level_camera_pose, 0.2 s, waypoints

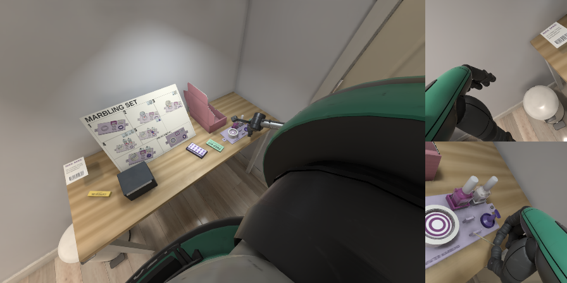R 227 593 552, 5 100 3, 31 -4 95, 0, tips 17 38 105, 19 52 107, 7 44 67, -10 42 59, -21 40 54. L -606 336 -39, 0 100 0, 63 0 -78, 96, tips 15 12 123, 21 -106 124, 4 -106 125, -13 -107 122, -28 -104 102. Base. Head -39 49. Camera 638, 2 77 64, 100 -3 0
R557648388505600503531496595000t500500500i500500500m500500500r500500500l500500500 L349584240500600500563500422096t500500500i500500500m500500500r500500500l500500500 B500500500 E500500

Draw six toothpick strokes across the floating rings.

R556647388511599503515496599000t500502499i500498499r500500499
